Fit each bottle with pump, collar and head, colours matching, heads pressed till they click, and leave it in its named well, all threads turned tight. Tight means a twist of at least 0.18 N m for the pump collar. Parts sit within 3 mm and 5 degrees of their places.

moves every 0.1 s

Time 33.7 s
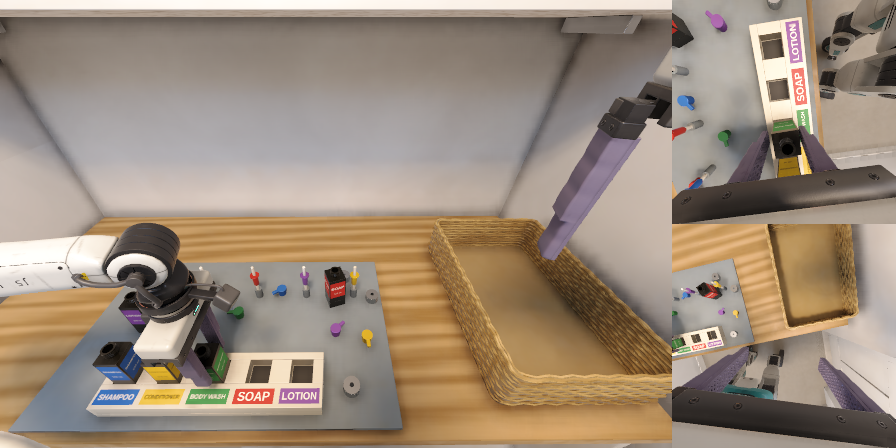C537 R570545293500600500594500466128e610490230 L444621306500600500502500400060e374545281 E520537

hold
hold
L500499500
L500492500
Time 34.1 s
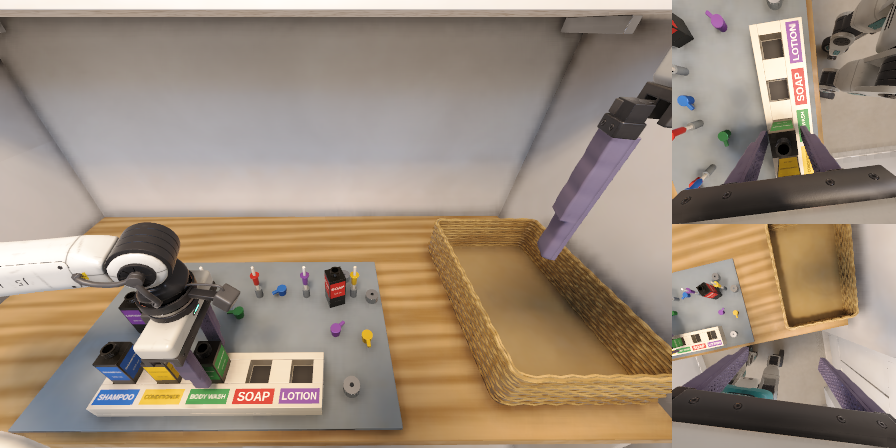C537 R570545293500600500594500466128e610490230 L444621305499600500502500400059e374545281 E520537

L500483500
L500470500
L501462501
L503467502
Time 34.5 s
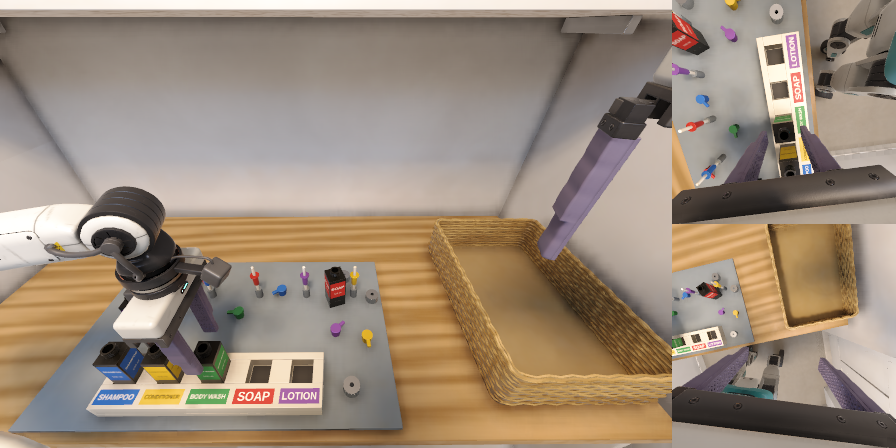C537 R570545293500600500594500466128e610490230 L445607306500600501502501400059e374543280 E520537

L507477505499499500500
L517486515499497500500e516507526
L528492525500495500500
L535495530500494501500
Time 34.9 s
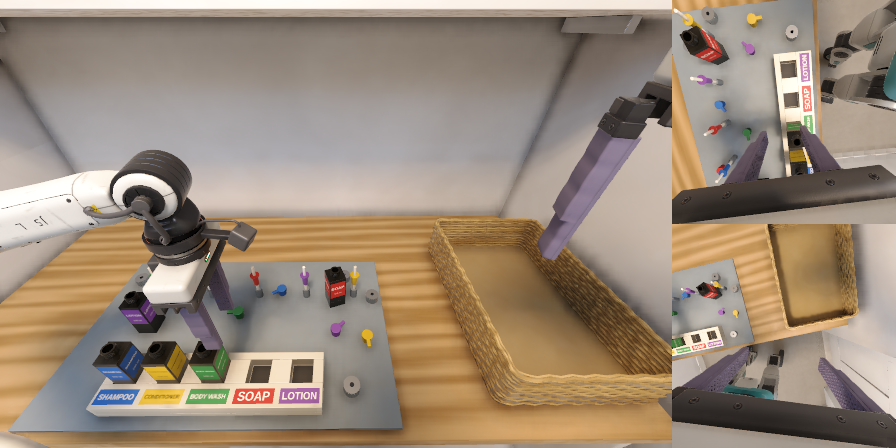C537 R570545293500600500594500466128e610490230 L453601314500600500507500400059e381546291 E520537

L538497532500494501500
L539499533501494500500
L539499532501493499500
L538500532501493499500e540502526
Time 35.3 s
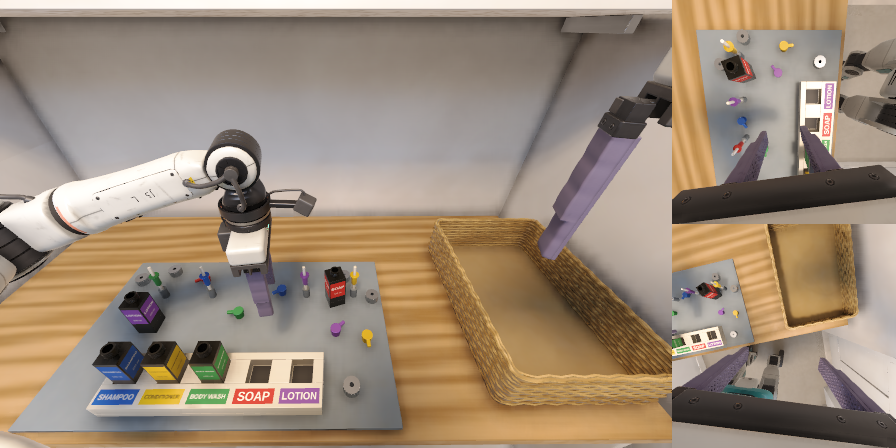C537 R570545293500600500594500466128e610490230 L471600328499600499517500401059e398551307 E520537

L538501533501494500500e537493523
L539502534501494500500e540492521
L539503534501493500500e539496517
L538505533501493499500
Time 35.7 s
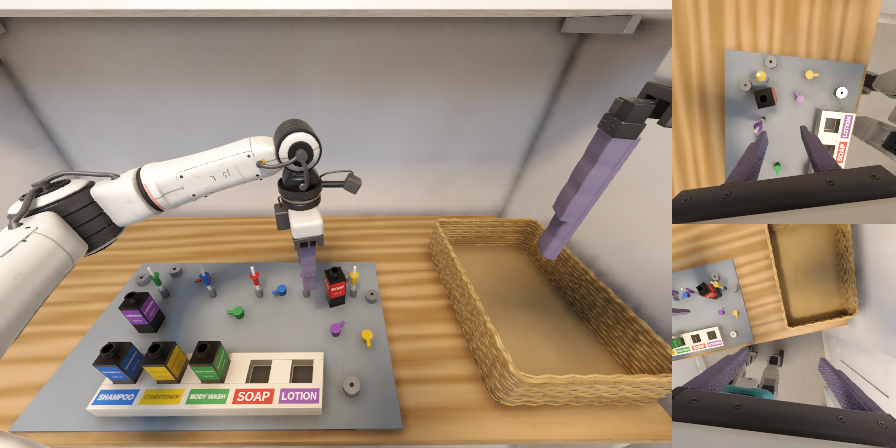C537 R570545293500600500594500466128e610490230 L487602342499600499527499404059e417549317 E520537

L536507532501494499500
L530509527501495499500
L523511520502496499500
L512511512
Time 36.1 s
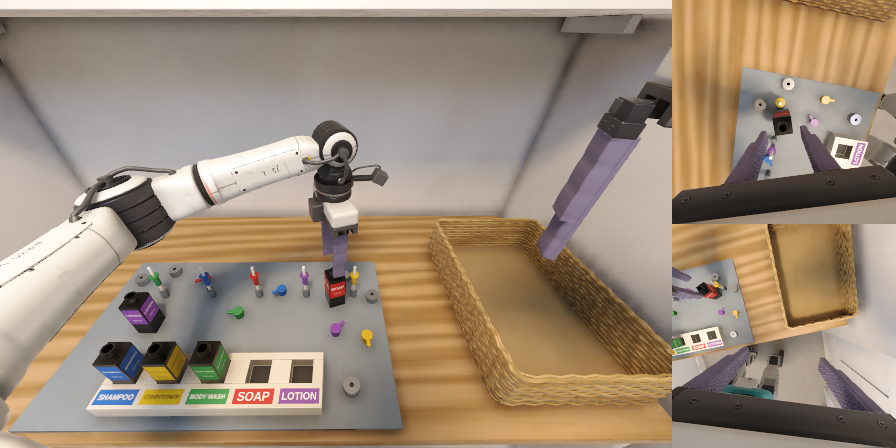C537 R570545293500600500594500466128e610490230 L499606352499600500534500406059e432549320 E520537

L503509504
L499505501
L499502500500500500500
hold
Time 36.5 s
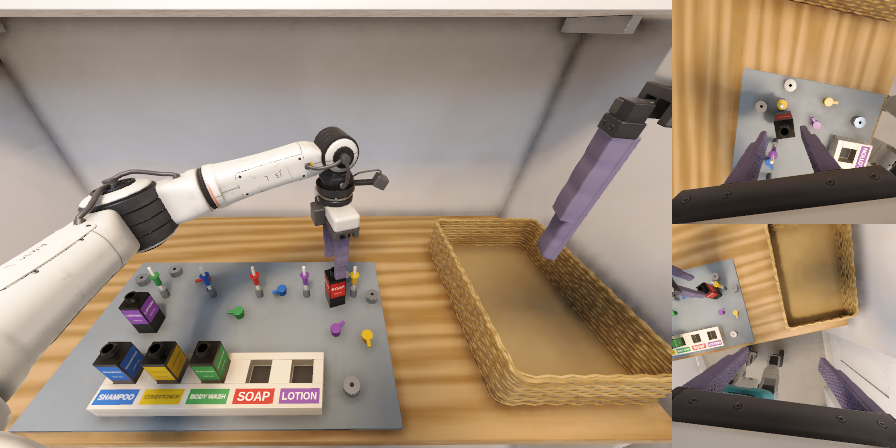C537 R570545293500600500594500466128e610490230 L500608353499600500534500406059e433550320 E520537

hold
L500508500
L500518500500500499500
L500530500
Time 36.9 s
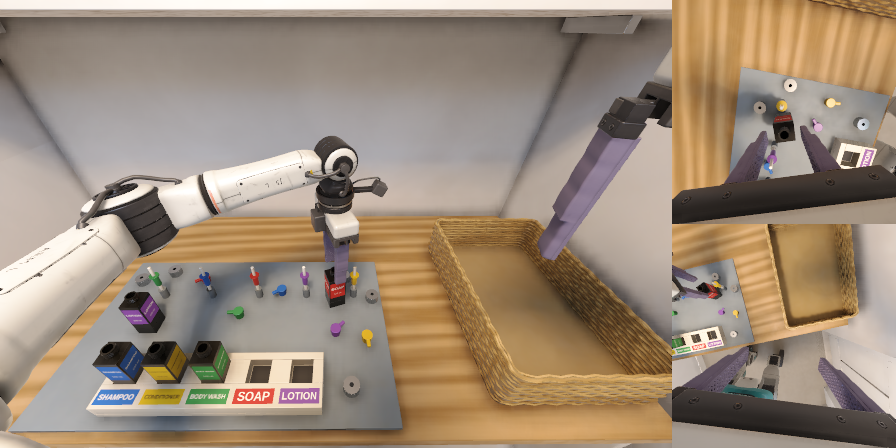C537 R570545293500600500594500466128e610490230 L500613353500600500534500406059e433552320 E520537

L500536500
L500530499
L500518500
L500508501
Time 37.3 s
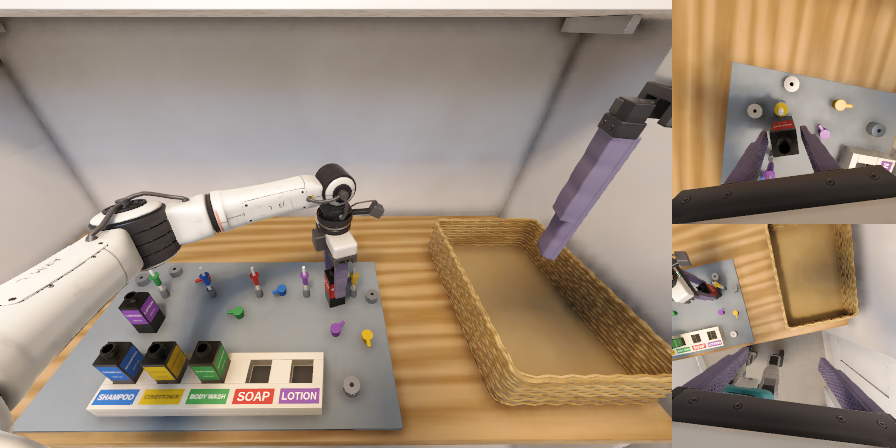C537 R570545293500600500594500466128e610490230 L500624353500600500534500406059e432557319 E520537

hold
hold
L500500499500500500475
hold
hold
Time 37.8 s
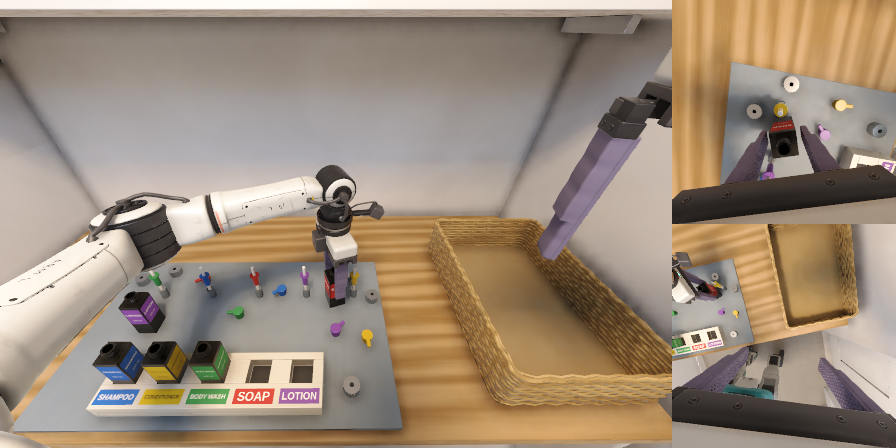C537 R570545293500600500594500466128e610490230 L500624353500600500534500406059e432557319 E520537

hold
hold
hold
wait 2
L500493500
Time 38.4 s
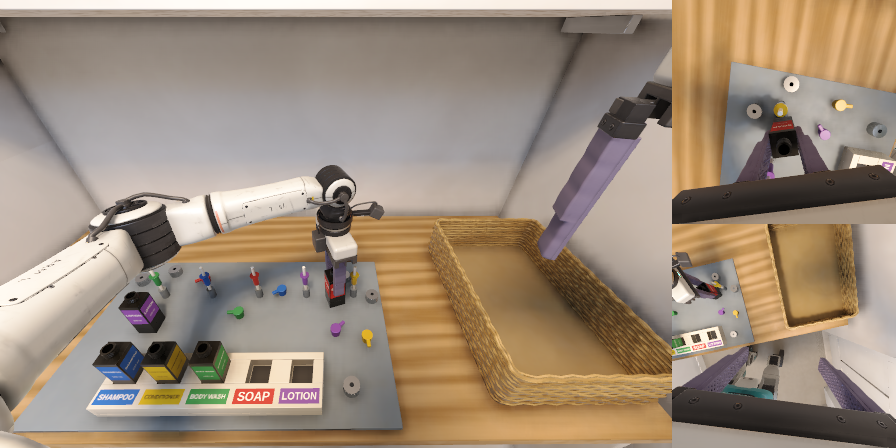C537 R570545293500600500594500466128e610490230 L500624353500600500534500406040e432557319 E520537

L498484498500501500500
L491478489500503500500
L483477478500505500500
L476480468500507500500
